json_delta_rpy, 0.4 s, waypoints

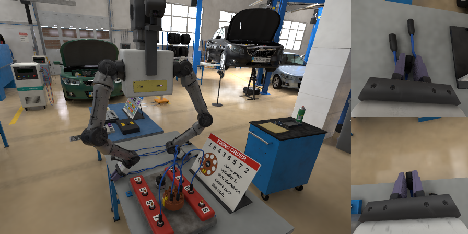R 143 -266 29, 13 -76 -64, -99 -17 0, 16. L 75 283 22, 0 77 -64, 100 0 0, 22. Base. Camera 1182 -300 849, -85 37 -37, 38 92 4

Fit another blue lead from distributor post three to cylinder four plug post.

{"right": {"grip": 0.00}, "left": {"position": {"x": 0.3, "y": 0.1, "z": -1.3}, "rotation": {"roll": -0.1, "pitch": 0.0, "yaw": 0.1}, "grip": 0.00}, "base": {"forward": 0.0, "left": -0.2, "turn_left": 0.0}}
